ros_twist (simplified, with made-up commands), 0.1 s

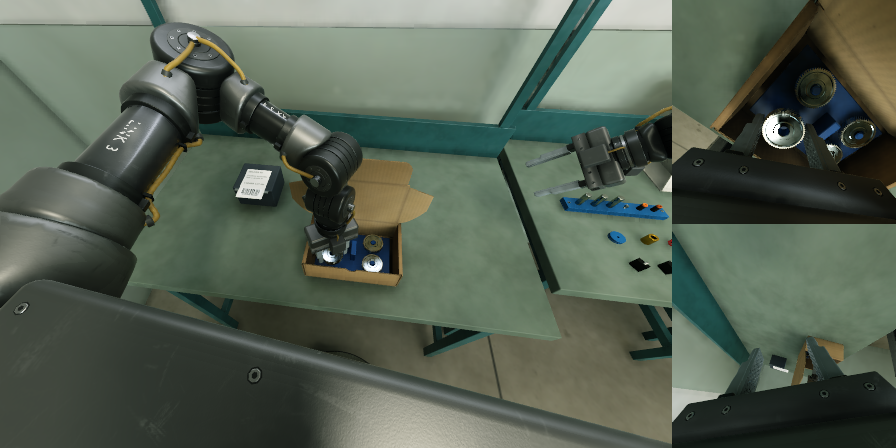R 615 -337 211, 11 64 -76, -86 -32 -39, 61. L 402 92 56, -1 0 -100, 59 -81 0, 54. Base. Camera 121 16 610, 55 13 -82, 23 -97 0

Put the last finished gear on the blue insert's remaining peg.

right_twist: {linear: {x: 0.000, y: 0.000, z: 0.000}, angular: {x: 0.00, y: 0.00, z: 0.00}}
right_gripper: {position: 0.061}
left_twist: {linear: {x: -0.005, y: 0.000, z: -0.040}, angular: {x: 0.00, y: 0.00, z: 0.00}}
left_gripper: {position: 0.044}
cmd_vel: {linear: {x: 0.000, y: 0.000}, angular: {z: 0.00}}
